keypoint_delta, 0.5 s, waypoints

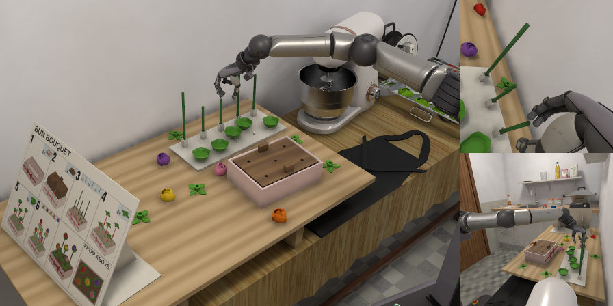R 14 888 1507, 2 100 2, -92 1 40, 26, tips 13 20 104, 20 59 105, 6 59 105, -8 34 56. Base. Camera 1167, 1 59 80, 100 -2 0

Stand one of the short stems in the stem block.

R487507518497501492492500501t500499500i500501500m500501500r500500499 B500500500
